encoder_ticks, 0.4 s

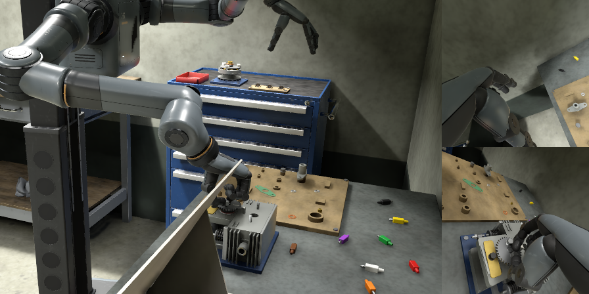R joints -17 72 9 98 97 -52 -39, 472 -507 90, 4 5 -100, 87 50 6, 0, tips 17 35 107, 25 57 108, 6 43 71, -13 40 63. L joints 80 39 -57 104 55 -95 73, 606 -12 363, 0 0 -100, -100 0 0, 96, tips 17 13 122, 29 -106 123, 6 -107 125, -18 -107 121. Torso joints 745. Base. Camera 523 -1417 522, -7 95 -32, 99 9 4
1859,2864,2153,3167,3153,1453,1607,0,17,35,107,25,57,108,6,43,71,-13,40,63,2961,2491,1405,3227,2669,964,2884,96,17,13,122,29,-106,123,6,-107,125,-18,-107,121,745,0,0,2048

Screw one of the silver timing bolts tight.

1771,2842,2164,3276,2884,1565,1996,0,18,38,106,25,54,107,6,43,67,-13,41,60,2961,2490,1404,3227,2668,965,2884,96,17,13,122,29,-106,123,6,-107,125,-18,-107,121,746,0,0,2048
